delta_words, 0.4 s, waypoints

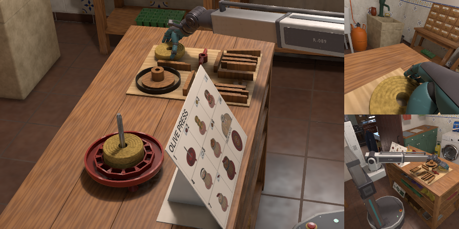R -70 1093 1978, -39 91 -9, -23 0 97, 93, tips 15 -19 118, 22 111 115, 3 113 117, -13 114 114, -29 104 97. Base. Camera 1137, -3 58 81, 100 5 0

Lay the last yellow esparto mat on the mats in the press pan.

R left 34 up 65 near 63 cw 5 close 1t499521505i499488504m501489504r501497501l500498502 B500500500
